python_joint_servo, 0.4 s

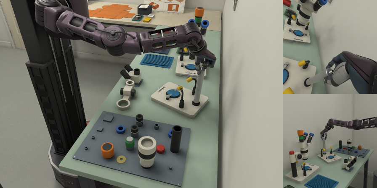R joints 76 14 -52 41 71 -67 -28, 684 -76 190, 0 0 -100, 70 71 0, 10, tips 8 22 105, 17 52 106, 5 37 59, -8 34 53, -18 34 48. Torso joints 693. Base. Camera 672 -918 651, -23 78 -59, 96 28 0
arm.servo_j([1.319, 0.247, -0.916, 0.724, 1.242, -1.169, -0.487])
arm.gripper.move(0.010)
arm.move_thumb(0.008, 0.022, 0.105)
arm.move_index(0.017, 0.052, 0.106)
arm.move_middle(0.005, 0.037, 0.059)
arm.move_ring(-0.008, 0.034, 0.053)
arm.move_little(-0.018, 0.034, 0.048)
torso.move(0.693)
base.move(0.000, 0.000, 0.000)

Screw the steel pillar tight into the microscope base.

arm.servo_j([1.318, 0.249, -0.917, 0.728, 1.241, -1.170, -0.484])
arm.move_thumb(0.014, 0.020, 0.104)
arm.move_index(0.012, 0.056, 0.105)
arm.move_ring(-0.008, 0.034, 0.052)
